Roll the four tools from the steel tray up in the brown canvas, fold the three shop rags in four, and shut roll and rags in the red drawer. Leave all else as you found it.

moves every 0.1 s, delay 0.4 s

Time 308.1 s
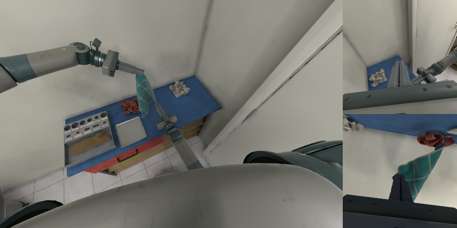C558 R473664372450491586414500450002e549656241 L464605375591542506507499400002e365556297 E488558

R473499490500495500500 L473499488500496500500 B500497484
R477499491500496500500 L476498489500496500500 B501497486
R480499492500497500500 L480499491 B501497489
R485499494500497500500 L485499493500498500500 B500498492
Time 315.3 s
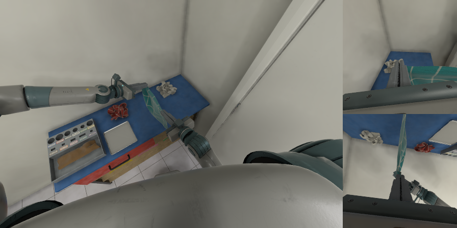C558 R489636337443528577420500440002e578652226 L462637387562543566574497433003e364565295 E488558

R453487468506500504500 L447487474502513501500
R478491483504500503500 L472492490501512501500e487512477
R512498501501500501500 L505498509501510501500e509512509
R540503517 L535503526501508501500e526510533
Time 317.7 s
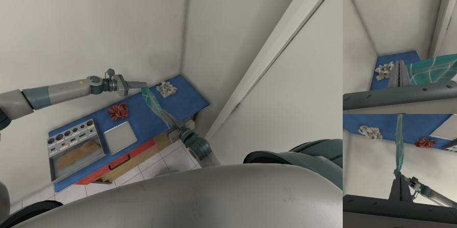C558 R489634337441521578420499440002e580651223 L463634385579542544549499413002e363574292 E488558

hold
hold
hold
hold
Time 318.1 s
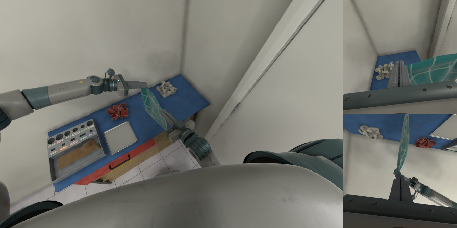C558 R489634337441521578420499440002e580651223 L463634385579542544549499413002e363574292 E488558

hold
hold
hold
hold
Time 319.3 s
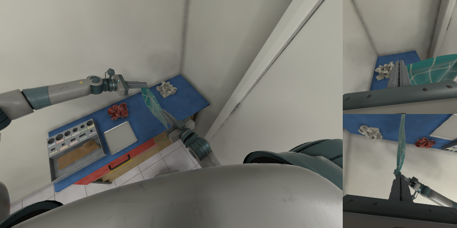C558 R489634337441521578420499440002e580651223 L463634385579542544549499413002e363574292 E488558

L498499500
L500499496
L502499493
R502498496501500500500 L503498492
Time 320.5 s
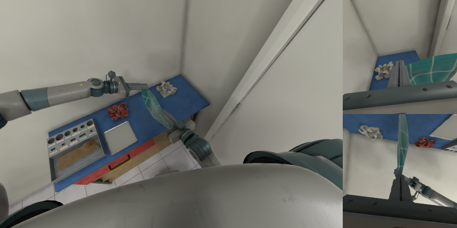C558 R489634336442521578420500440002e580651223 L464635382578542546550500414002e362573291 E488558

hold
hold
hold
hold
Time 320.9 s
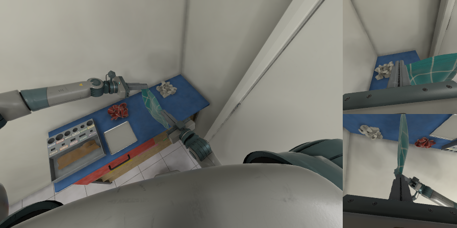C558 R489634336442521578420500440002e580651222 L464634382578542546550500414002e361573291 E488558

hold
hold
hold
hold
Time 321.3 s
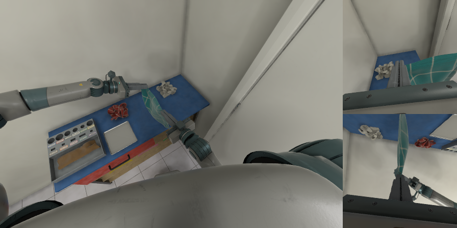C558 R489634336442521578420500440002e580651222 L464634382578542546550500414002e361573291 E488558

hold
hold
hold
hold
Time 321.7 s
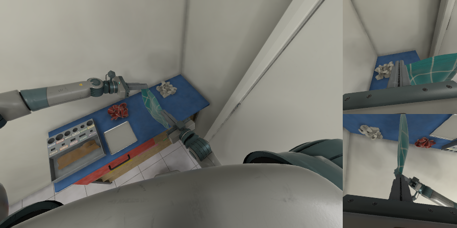C558 R489634336442521578420500440002e580651222 L464634382578542546550500414002e361573291 E488558

hold
hold
hold
hold
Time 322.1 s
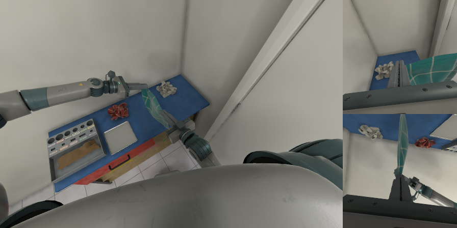C558 R489634336442521578420500440002e580651222 L464634382578542546550500414002e361573291 E488558

hold
R498504503498500499500 L499503504500498500500
R494510507496500497500 L498508508499496500500
R491514511494500495500 L497512512499494499500
R489515511493500494500 L496514512499494499500
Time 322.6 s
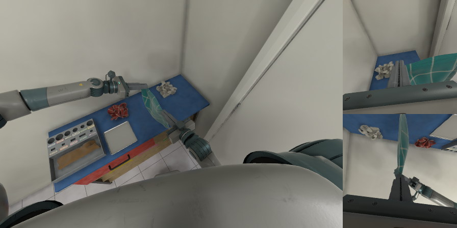C558 R489634336442521578420500440002e580651222 L464634382578542546550500414002e361573291 E488558

R487513506 L492514506
R486512499496500497500 L489512499
R485511493497500498500 L486510493
R485510491 L485509490
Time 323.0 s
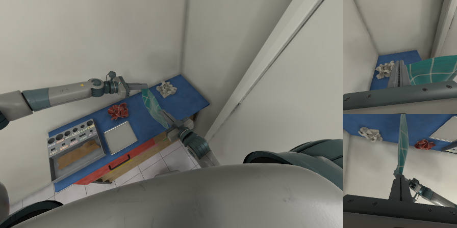C558 R488637338442525578420500440002e578652225 L463636385577542548553499415002e362574291 E488558

R484510490498500499500 L485510490
R484510490498500499500 L485510490
R484511490498499498500 L484511491
R483512490498498498500 L483512490499500501500
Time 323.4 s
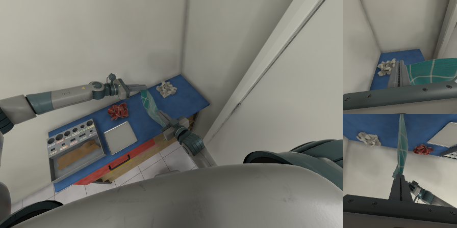C558 R483641339443531576420500440002e572653228 L460641386575542550556498417002e362578289 E488558

R483513489498498498500 L483513489
R483514489498497499500 L483513489499500502500
R483513489498497499500 L483514489499500502500
R483514489498497499500 L483513489499500502500
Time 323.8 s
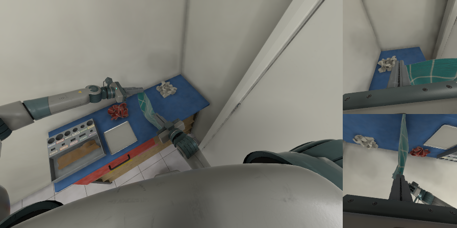C558 R478644336444534576420500440002e567653225 L455644383575542550556499417002e360581285 E488558

R482514489498497499500 L483513489499500502500
R483514489498497498500 L483514489499500502500
R483514489498497498500 L483514489499500502500
R483513489498498498500 L483514489499501502500
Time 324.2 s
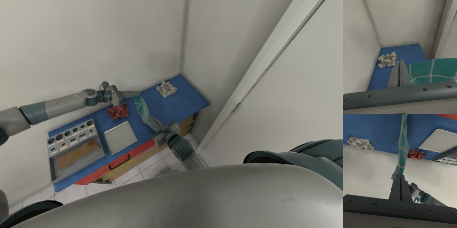C558 R473649333443536573421500438002e564653224 L449648380575544550556498417002e358583281 E488558

R483515489498497498500 L483515489
R483516489498497498500 L483516489499500502500
R484517490498497498500 L483516490
R484517490498497499500 L484517490499500502500
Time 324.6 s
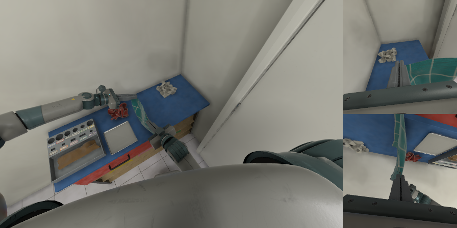C558 R467653330441539571423500436002e562653223 L444653377574546549556499417002e356584277 E488558

R484517490498497499500 L484518490
R484518490498497498500 L484517490499500502500
R484518490498497498500 L484517490499500502500
R484518490498497498500 L484517490499500502500
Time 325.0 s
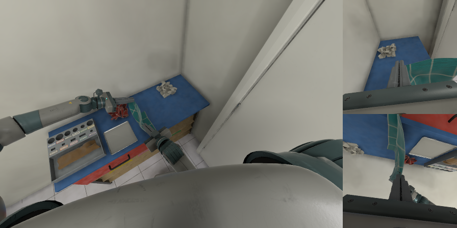C558 R462658327440542568425501434002e559653222 L438658374573547549556499417002e355587273 E488558

R484517489497497498500 L484518489499500502500e499505494
R483517489 L484518489
R483517489498497498500 L484517490499500502500
R484517490498497498500 L484517490
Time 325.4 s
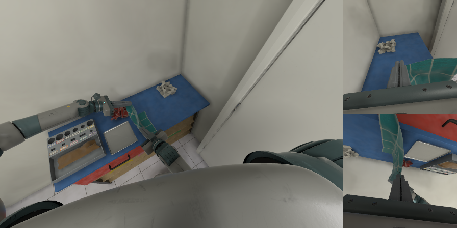C558 R456664324439544566427501432002e557653222 L433663371573549548556499417002e354589270 E488558

R484518490498497498500 L484517490499500502500
R485516491498497498500 L485516490499500502500
R489512493 L489512493
hold
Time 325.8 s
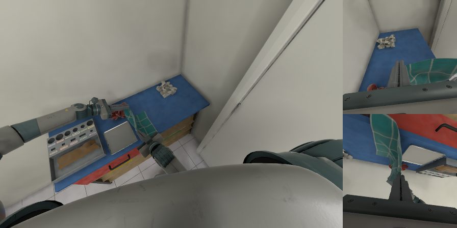C558 R451670321438547563429500430002e554653221 L428669368572551548556499417002e354591268 E488558

hold
hold
hold
hold
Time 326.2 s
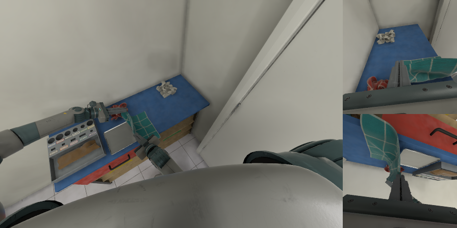C558 R446675319437549560431500428002e551653222 L423675365571553547556499417002e353593265 E488558

hold
hold
R502499499 L502498500
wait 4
R506503501498502502500 L506502501
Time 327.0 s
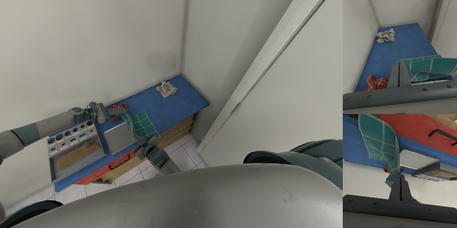C558 R445676318437550560431500427002e551653222 L422676365571553547556499417002e354593265 E488558

R510507503496503504500 L510506503499500501500
R515510505494504506500 L514510504
R516511507493505507500 L516511505498500502500
R517511507493505507500 L516512505
R516512506493506507500 L516511506499500502500
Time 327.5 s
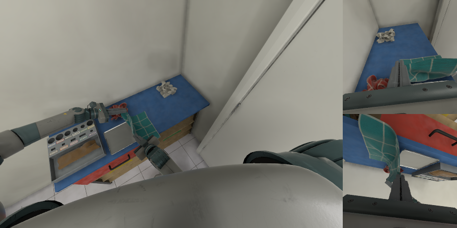C558 R446676319437550560431499428002e551653222 L423676366571553547556499417002e354593266 E488558

R517512507493505507500 L516512506499500502500
R518512507493505507500 L516512506499500503500
R519512508492505507500 L518512507498500503500
R519512509492505507500 L518512508
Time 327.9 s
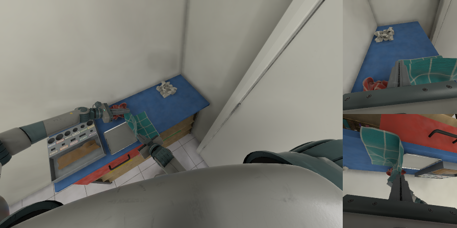C558 R450680321437550559428489432002e554653222 L427680367570555546556498417002e356595269 E488558

R519512508492505507500 L518512508498500502500
R519512508493505507500 L517511508499500502500
R518512508493504507500 L517511508499500503500
R518512508493504507500 L517512507499500503500
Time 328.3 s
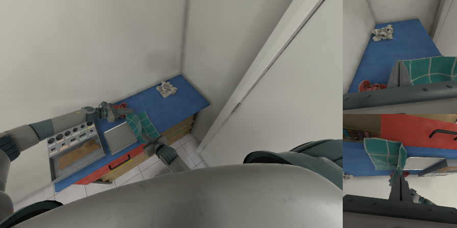C558 R456684323436550559425479437002e557653222 L432684369569557545556498417002e359596273 E488558

R519512509492504507500 L517511508499500503500
R519512508492505507500 L517512507498500503500
R519513508492505507500 L517513508
R519515507492505507500 L517514508498499503500
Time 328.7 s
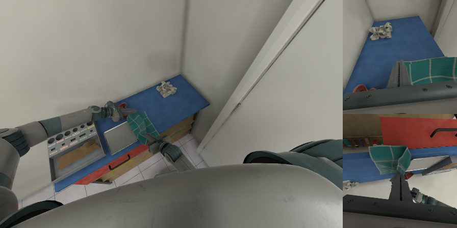C558 R461688326436550558424468443002e561653223 L437688372567559544556498417002e363598278 E488558

R518516507491505508500 L517516507
R518516507491505508500 L517516507498500503500
R518516508491506508500 L517516507498500503500
R519516508491506508500 L517516508498500503500
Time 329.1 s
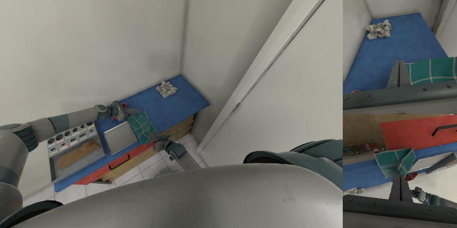C558 R466692329435550557424458450002e566654226 L442692375566562543556498417002e368599283 E488558

R518516508491506508500 L517516508499500503500
R518516507491505507500 L515515507499500503500
R513511505 L512511504
R508506502496502503500
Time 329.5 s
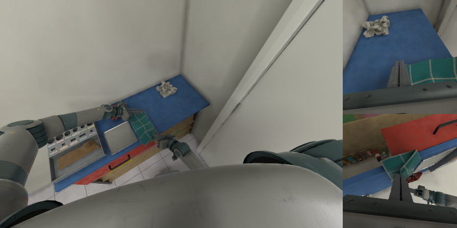C558 R472697331434550556426448459002e570654228 L447697377564564542556498417002e373601288 E488558

hold
L501500500
hold
R501499500
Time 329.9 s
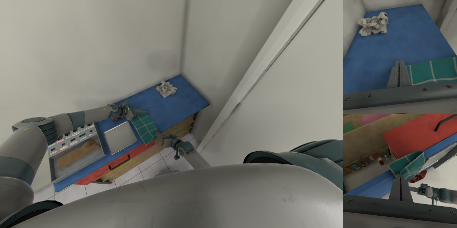C558 R476702333433550555428439467002e574654231 L451702379562566541556498417002e379603292 E488558

hold
hold
hold
hold
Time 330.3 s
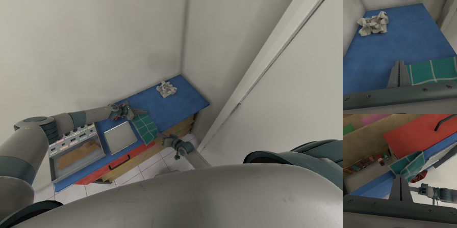C558 R477702333433550555428438468002e575654231 L451702380562567541556499417002e380603293 E488558

hold
R501500496499501502500 L501499497
R501500494498502504500 L502499494
R502500491498503506500 L502499492
R502500491498504506510 L501498492500500500510
R502500492498503505506 L499498496500500500509
L498498500500500500512
